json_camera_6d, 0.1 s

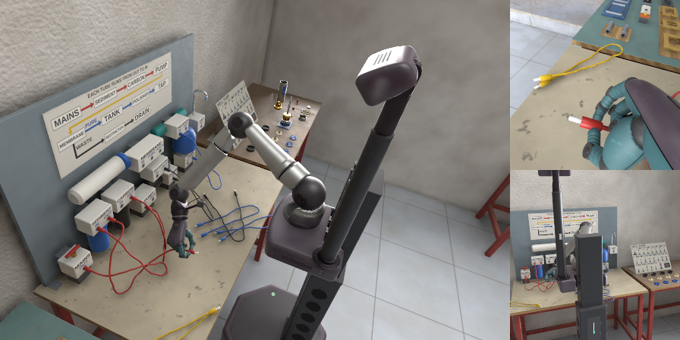R -246 320 1252, 34 83 44, -35 55 -76, 1, tips 18 35 105, 19 57 107, 6 45 62, -10 42 56, -22 41 51. Base. Camera 1161, 14 -78 -62
{"arm": {"position": [-0.246, 0.320, 1.252], "rotation": [0.874, -0.104, -0.475, -0.349, 0.546, -0.762], "gripper": 0.001, "thumb": [0.018, 0.035, 0.105], "index": [0.019, 0.057, 0.107], "middle": [0.006, 0.045, 0.062], "ring": [-0.010, 0.042, 0.056], "little": [-0.022, 0.041, 0.051]}, "base": [0.000, 0.000, 0.000]}

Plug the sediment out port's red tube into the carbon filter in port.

{"arm": {"position": [-0.269, 0.282, 1.239], "rotation": [0.683, 0.059, -0.728, -0.694, 0.361, -0.623], "gripper": 0.000, "thumb": [0.019, 0.050, 0.097], "index": [0.021, 0.042, 0.097], "middle": [0.006, 0.045, 0.062], "ring": [-0.011, 0.043, 0.056], "little": [-0.022, 0.041, 0.051]}, "base": [0.000, 0.000, 0.000]}
